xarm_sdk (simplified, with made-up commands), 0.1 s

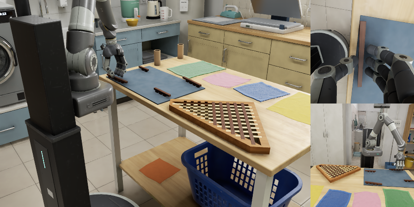R 448 273 49, 7 -1 -100, 99 -7 7, 15, tips 0 -21 176, 30 18 178, 0 18 178, -30 18 178. Base. Camera -572 -1050 612, 65 64 -42, 70 -72 -2
arm.set_servo_cartesian([448.3, 272.5, 49.5, 175.7, 0.0, 86.0])
arm.set_gripper_position(84)
arm.move_thumb(0.0, -20.8, 176.3)
arm.move_index(30.3, 18.2, 177.8)
arm.move_middle(0.0, 17.6, 178.0)
arm.move_ring(-30.3, 18.3, 178.1)
base.move(0.0, 0.0, 0.0)

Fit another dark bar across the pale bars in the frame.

arm.set_servo_cartesian([448.3, 272.7, 39.3, 175.7, 0.0, 86.0])
arm.set_gripper_position(80)
arm.move_thumb(0.0, -20.7, 176.3)
arm.move_index(30.3, 18.1, 177.8)
arm.move_middle(0.0, 18.3, 178.0)
arm.move_ring(-30.3, 18.8, 178.3)
base.move(0.1, 0.0, 0.0)
